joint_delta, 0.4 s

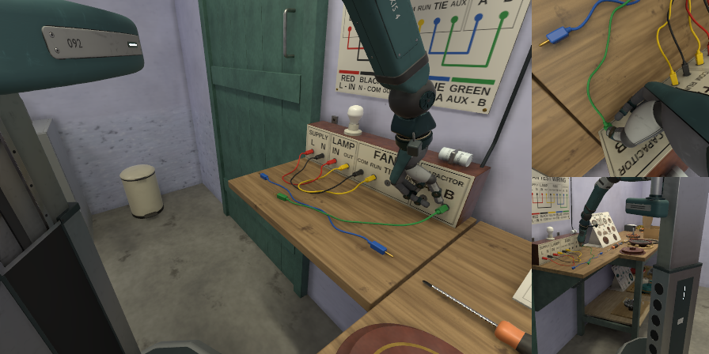R joints -15 80 64 17 -118, 708 137 62, 66 -37 -66, -33 64 -69, 8, tips 17 31 124, 16 63 125, 7 45 62. Torso joints 860. Base. Camera 338 -325 368, 2 89 -45, 100 -3 -2

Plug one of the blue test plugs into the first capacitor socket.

R504443628390659503t498497500i499501500m500499509 B500500500
